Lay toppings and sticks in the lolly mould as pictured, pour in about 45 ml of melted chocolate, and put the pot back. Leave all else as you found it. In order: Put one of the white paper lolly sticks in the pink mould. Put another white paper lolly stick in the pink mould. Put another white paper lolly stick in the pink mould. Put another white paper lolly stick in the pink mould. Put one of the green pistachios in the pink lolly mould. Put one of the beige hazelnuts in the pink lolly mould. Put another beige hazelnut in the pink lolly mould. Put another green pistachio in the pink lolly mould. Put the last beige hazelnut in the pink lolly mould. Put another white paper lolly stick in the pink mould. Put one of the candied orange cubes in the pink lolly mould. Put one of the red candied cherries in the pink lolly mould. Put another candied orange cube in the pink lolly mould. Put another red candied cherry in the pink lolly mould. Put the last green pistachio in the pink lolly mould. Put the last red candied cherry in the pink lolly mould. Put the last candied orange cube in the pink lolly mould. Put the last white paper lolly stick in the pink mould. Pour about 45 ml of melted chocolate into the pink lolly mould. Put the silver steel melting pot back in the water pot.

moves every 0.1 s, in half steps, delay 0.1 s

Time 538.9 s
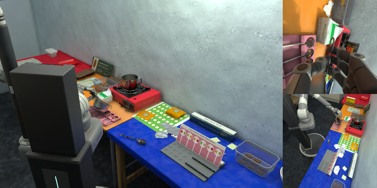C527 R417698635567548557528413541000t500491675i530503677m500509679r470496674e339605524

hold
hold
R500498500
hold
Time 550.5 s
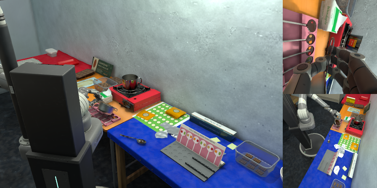C527 R426698625567548557527413542000t500491675i530503677m500509679r470496674e336608517

hold
hold
hold
hold
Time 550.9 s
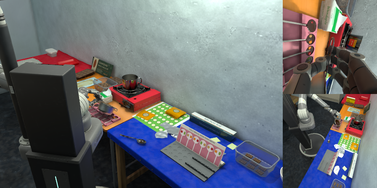C527 R426698625567548557527413542000t500491675i530503677m500509679r470496674e336608517

hold
hold
hold
hold
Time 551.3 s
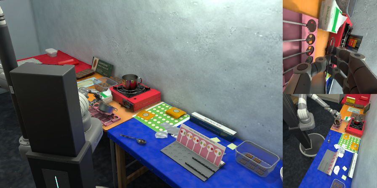C527 R426698625567548557527413542000t500491675i530503677m500509679r470496674e336608517

hold
hold
hold
hold
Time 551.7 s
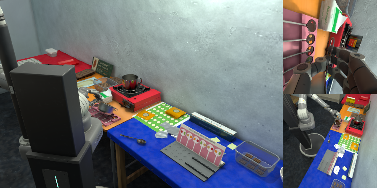C527 R426698625567548557527413542000t500491675i530503677m500509679r470496674e336608517

hold
hold
hold
hold
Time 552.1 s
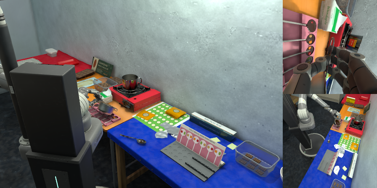C527 R426698625567548557527413542000t500491675i530503677m500509679r470496674e336608517

hold
hold
R504498505494502507500
R510496511490504516500
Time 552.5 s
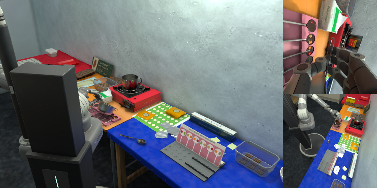C527 R426698625567548557527413542000t500491675i530503677m500509679r470496674e336608517

R513494514486504518500
R510494513483502517500
R510496511485500516500e581410550
R511496510485500516500e581422546
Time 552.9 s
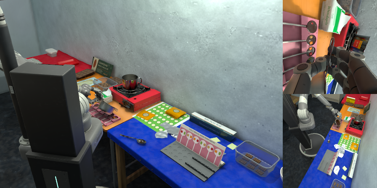C527 R428697628561561550538421548000t500491675i530503677m500509679r470496674e348591528

R508496507488500512500e569440534
R504496505491500509500e553458524
Re530478512
hold
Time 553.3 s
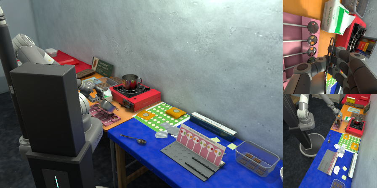C527 R429697630555570545545429554000t500491675i530503677m500509679r470497674e361578535

hold
hold
hold
hold
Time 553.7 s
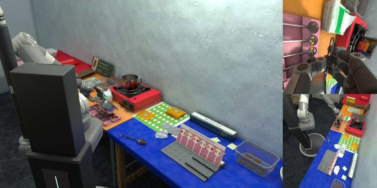C527 R429697630555571545546430555000t500491675i530503677m500509679r470497674e363577536

R500500500
hold
hold
hold
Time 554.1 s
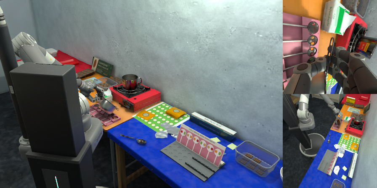C527 R429697630555571545546430555000t500491675i530503677m500509679r470497674e363578536

hold
hold
hold
hold
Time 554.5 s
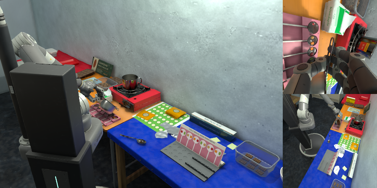C527 R429697630555571545546430555000t500491675i530503677m500509679r470497674e363578536

R497500495504500494500
R494500492509500487500
R487500491511500486500
R489500490511500486500
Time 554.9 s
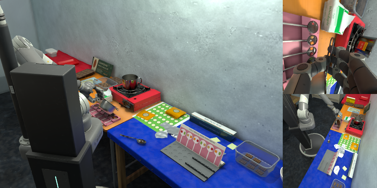C527 R429697629557567548543426552000t500491675i530503677m500509679r470497674e356583533

R491502491510500484500
R489502492510500484500
R491502491512500483500
R491502491511500486500
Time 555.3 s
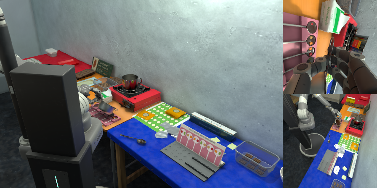C527 R426697627564556553535418545000t500491675i530503677m500509679r470497674e343597524

R493502494506500490500
hold
hold
hold
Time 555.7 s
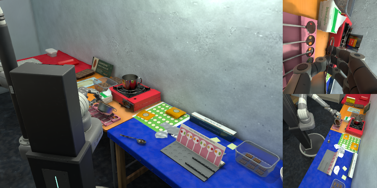C527 R425698626567548556529413540000t500491675i530503677m500509679r470497674e336607518

hold
hold
hold
R503498496
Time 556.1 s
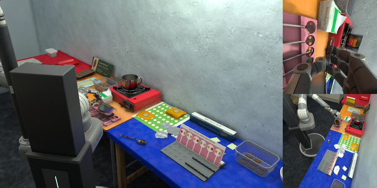C527 R425698626567548556529413540000t500491675i530503677m500509679r470497674e336607519

R508498489
R516498482
R526500470
R533500462
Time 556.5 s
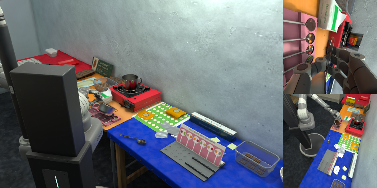C527 R427698624567548556529413540000t500491675i530503677m500509679r470497674e336608517

R530498466
R522498476
R510500489
R503500496
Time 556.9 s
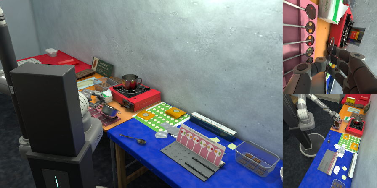C527 R433698617567548556529413540000t500491675i530503677m500509679r470497674e333612513

hold
hold
hold
hold
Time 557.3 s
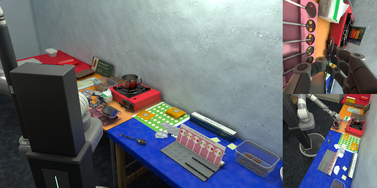C527 R434698617567548556529413540000t500491675i530503677m500509679r470497674e333612513

hold
hold
hold
hold
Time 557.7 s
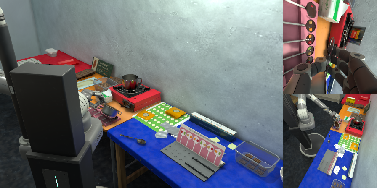C527 R434698617567548556529413540000t500491675i530503677m500509679r470497674e333612513

Ri500492497
hold
hold
Rt500519490i500492496
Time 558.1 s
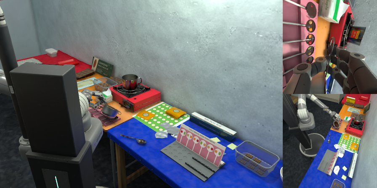C527 R434698617567548556529413540000t500491675i530503677m500509679r470497674e333612513

Rr500497499
hold
hold
hold
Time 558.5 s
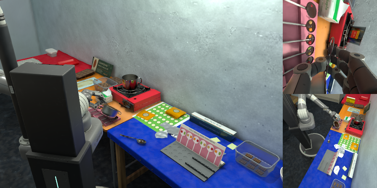C527 R434698617567548556529413540000t500491675i530503677m500509679r470496674e333612513

hold
hold
Rm500485494
hold
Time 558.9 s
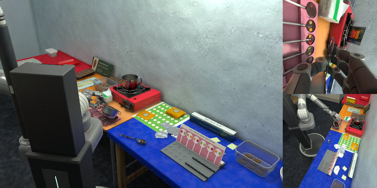C527 R434698617567548556529413540000t500491675i530503677m500509679r470496674e333612513

hold
hold
hold
hold
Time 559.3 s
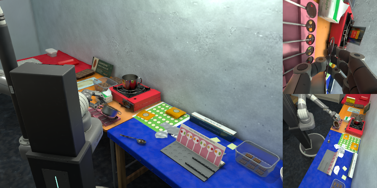C527 R434698617567548556529413540000t500491675i530503677m500509679r470496674e333612513

hold
hold
hold
hold
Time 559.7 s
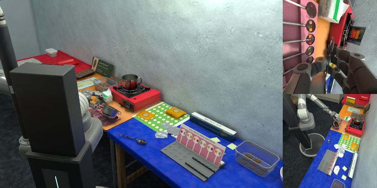C527 R434698617567548556529413540000t500491675i530503677m500509679r470496674e333612513

hold
hold
hold
hold
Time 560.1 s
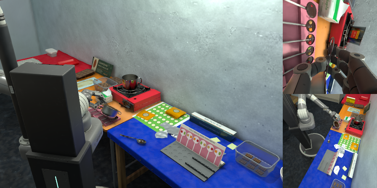C527 R434698617567548556529413540000t500491675i530503677m500509679r470496674e333612513

hold
hold
hold
hold
